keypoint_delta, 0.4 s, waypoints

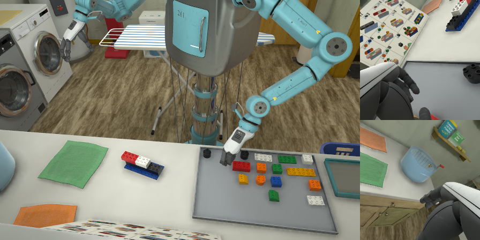R -457 511 994, 0 100 0, -73 0 -69, 96, tips 15 -12 123, 21 106 124, 4 106 125. L 151 737 574, 0 100 0, 66 0 75, 18, tips 17 -24 106, 17 -70 108, 7 -44 74. Base. Camera 794, -3 68 73, 100 5 0

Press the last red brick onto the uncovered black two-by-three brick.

R500500500500500500500500500 L537500498498500498507501503t500500500i500500500m500500499 B500500500
